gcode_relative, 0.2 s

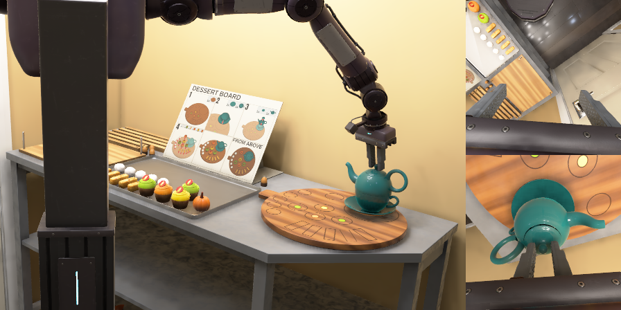R 147 -817 170, 11 -21 -97, 89 46 0, 23. L 512 189 592, 0 0 -100, 0 100 0, 110. Base. Camera -1384 -116 665, 94 -17 -29, -16 -99 5

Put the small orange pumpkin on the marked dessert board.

T1 G91 G1 X-0.8 Y-0.1 Z-0.5
